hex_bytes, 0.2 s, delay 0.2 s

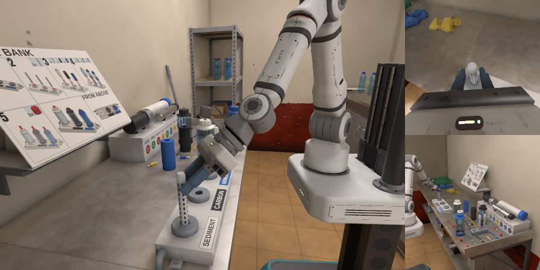R -49 259 461, -74 65 -18, -24 0 97, 33. Base. Camera 413, -1 30 95, 100 3 0

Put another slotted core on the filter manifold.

7F58D16958027F4803B30800800800
